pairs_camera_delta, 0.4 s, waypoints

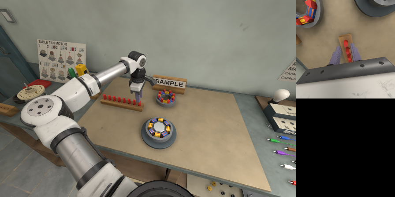R -50 -4 677, -1 73 68, -25 66 -71, 30. Base. Head 14 43. Camera 552, 0 -74 -68

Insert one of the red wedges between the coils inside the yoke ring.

position x=-1 y=+11 z=+10 rotation rx=-0.4 ry=-0.4 rz=-0.3 | base forward=+0 left=+0 turn_left=+0.0 | head pan=-0.1 tilt=+0.0
